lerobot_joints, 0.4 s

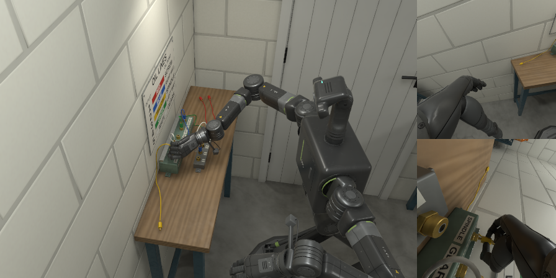R joints 76 61 -89 111 -1 -33 12, 599 -248 98, 87 -34 -36, 38 92 6, 1, tips 17 36 106, 18 58 107, 7 46 63, -10 43 55, -22 42 51. L joints 99 99 -65 115 107 -77 26, 346 402 257, 0 -34 -94, -100 0 0, 96, tips 15 12 123, 21 -106 124, 4 -106 125, -13 -107 122, -28 -104 102. Torso joints 283. Base. Camera 522 955 1296, -6 -73 -69, -100 8 0
{"right_j1.pos": 75.9, "right_j2.pos": 61.3, "right_j3.pos": -88.8, "right_j4.pos": 111.1, "right_j5.pos": -0.8, "right_j6.pos": -33.3, "right_j7.pos": 11.5, "right_grip.pos": 1, "right_thumb_x.pos": 16.9, "right_thumb_y.pos": 35.8, "right_thumb_z.pos": 105.9, "right_index_x.pos": 18.5, "right_index_y.pos": 57.8, "right_index_z.pos": 107.0, "right_middle_x.pos": 6.7, "right_middle_y.pos": 45.6, "right_middle_z.pos": 62.6, "right_ring_x.pos": -10.1, "right_ring_y.pos": 43.3, "right_ring_z.pos": 55.3, "right_little_x.pos": -22.5, "right_little_y.pos": 42.3, "right_little_z.pos": 50.8, "left_j1.pos": 99.0, "left_j2.pos": 99.5, "left_j3.pos": -64.9, "left_j4.pos": 115.1, "left_j5.pos": 107.4, "left_j6.pos": -77.4, "left_j7.pos": 26.1, "left_grip.pos": 100, "left_thumb_x.pos": 15.1, "left_thumb_y.pos": 12.0, "left_thumb_z.pos": 123.1, "left_index_x.pos": 21.1, "left_index_y.pos": -105.7, "left_index_z.pos": 124.2, "left_middle_x.pos": 4.0, "left_middle_y.pos": -106.2, "left_middle_z.pos": 125.3, "left_ring_x.pos": -12.5, "left_ring_y.pos": -106.9, "left_ring_z.pos": 121.5, "left_little_x.pos": -28.1, "left_little_y.pos": -104.4, "left_little_z.pos": 102.2, "t1.pos": 282.7, "forward.pos": 0.0, "left.pos": 0.0, "turn_left.pos": 0.0}

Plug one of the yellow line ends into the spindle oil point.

{"right_j1.pos": 73.6, "right_j2.pos": 61.3, "right_j3.pos": -88.4, "right_j4.pos": 110.2, "right_j5.pos": -3.3, "right_j6.pos": -32.5, "right_j7.pos": 12.8, "right_grip.pos": 0, "right_thumb_x.pos": 22.8, "right_thumb_y.pos": 59.7, "right_thumb_z.pos": 89.0, "right_index_x.pos": 23.5, "right_index_y.pos": 36.8, "right_index_z.pos": 93.0, "right_middle_x.pos": 6.7, "right_middle_y.pos": 45.6, "right_middle_z.pos": 62.7, "right_ring_x.pos": -10.2, "right_ring_y.pos": 43.4, "right_ring_z.pos": 55.1, "right_little_x.pos": -22.1, "right_little_y.pos": 42.2, "right_little_z.pos": 51.0, "left_j1.pos": 99.0, "left_j2.pos": 99.3, "left_j3.pos": -64.8, "left_j4.pos": 115.0, "left_j5.pos": 107.4, "left_j6.pos": -77.4, "left_j7.pos": 26.2, "left_grip.pos": 100, "left_thumb_x.pos": 15.1, "left_thumb_y.pos": 12.0, "left_thumb_z.pos": 123.1, "left_index_x.pos": 21.1, "left_index_y.pos": -105.6, "left_index_z.pos": 124.2, "left_middle_x.pos": 4.0, "left_middle_y.pos": -106.2, "left_middle_z.pos": 125.3, "left_ring_x.pos": -12.5, "left_ring_y.pos": -106.9, "left_ring_z.pos": 121.5, "left_little_x.pos": -28.1, "left_little_y.pos": -104.4, "left_little_z.pos": 102.2, "t1.pos": 282.5, "forward.pos": -0.1, "left.pos": -0.1, "turn_left.pos": 0.0}
